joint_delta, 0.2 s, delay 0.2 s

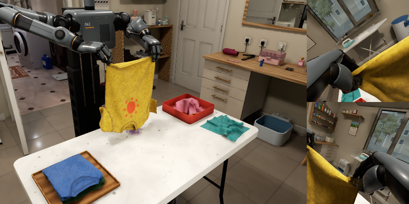R joints 18 108 -28 134 71 -4 47, 540 -204 434, 27 48 -83, 83 32 45, 0, tips 18 44 121, 24 58 124, 6 52 123, -14 43 56. L joints 35 38 -37 132 15 -96 60, 541 80 402, 24 -6 -97, -97 1 -24, 0, tips 18 -44 121, 25 -59 125, 6 -54 123, -14 -43 56. Torso joints 738. Base. Camera 1432 -777 735, -64 63 -43, 69 72 4

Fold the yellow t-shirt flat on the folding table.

R413523569483350549661500t501511496i499490496m500495497r500500500 L556515500520486458495500t502488495i499511496m500506497r500500500 T499 B500500500
